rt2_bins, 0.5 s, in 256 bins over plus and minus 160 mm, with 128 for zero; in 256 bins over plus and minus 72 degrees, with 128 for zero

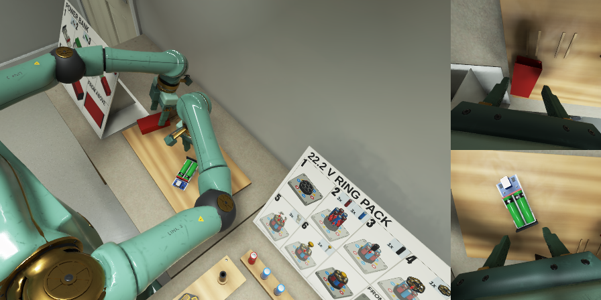R 512 -52 64, -4 -1 -100, -5 100 -1, 66. L 541 157 65, -35 16 -92, -39 -92 -1, 66. Base. Camera 140 -449 878, 45 34 -83, 64 -76 3

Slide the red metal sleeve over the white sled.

0 125 133 127 128 128 145 102 130 132 128 128 130 127 101 128 128 128
